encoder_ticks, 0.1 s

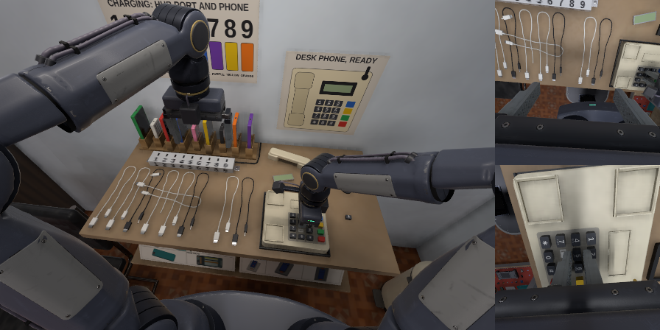R joints -9 26 13 118 -33 49 -44, 375 -115 916, 1 0 -100, 100 0 1, 17. L joints -27 13 -3 81 -18 94 24, 418 157 1167, 0 0 -100, 0 -100 0, 110. Torso joints 500. Base. Camera 50 9 1511, 66 8 -75, 12 -99 0
1946,2345,2195,3390,1667,2604,1549,17,1744,2201,2010,2970,1848,3113,2316,110,500,0,0,2048

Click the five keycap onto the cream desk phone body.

1946,2338,2199,3387,1674,2614,1544,27,1744,2201,2010,2970,1848,3113,2316,110,500,0,0,2048
